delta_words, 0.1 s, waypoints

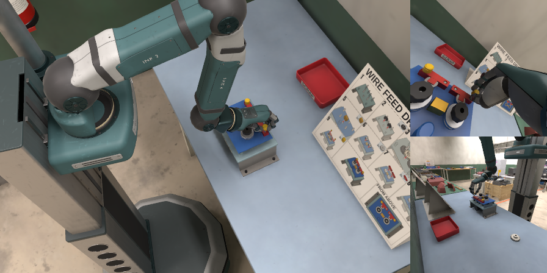R 35 1150 688, 26 96 7, 93 -27 26, 6, tips 16 36 124, 24 57 125, 6 58 125. Base. Camera 2138, -10 86 50, 99 12 0

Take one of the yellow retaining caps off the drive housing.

R right 0 tipaway 0 close 6t500516494i498492497m500493497 B500500500
